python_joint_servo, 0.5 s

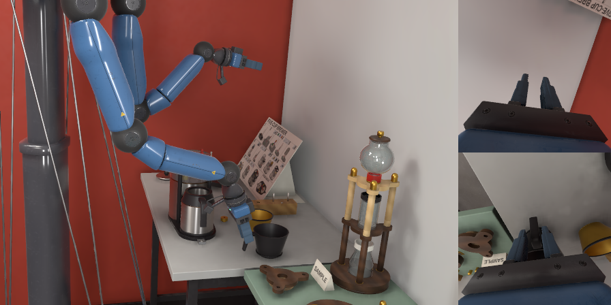R joints -24 13 61 -1 -54 4, 529 -23 69, 32 12 -94, -35 94 0, 31. L joints 30 -1 137 0 -59 0, 509 464 545, 85 49 -21, -50 87 0, 27. Torso joints 845. Base. Camera 541 -1569 781, -5 96 -28, 100 7 7
right.servo_j([-0.415, 0.227, 1.058, -0.023, -0.935, 0.069])
right.gripper.move(0.031)
left.servo_j([0.527, -0.011, 2.400, 0.006, -1.028, -0.003])
left.gripper.move(0.027)
torso.move(0.845)
base.move(0.000, 0.000, 0.000)

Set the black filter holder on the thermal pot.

right.servo_j([-0.415, 0.229, 1.054, -0.024, -0.934, 0.070])
right.gripper.move(0.002)
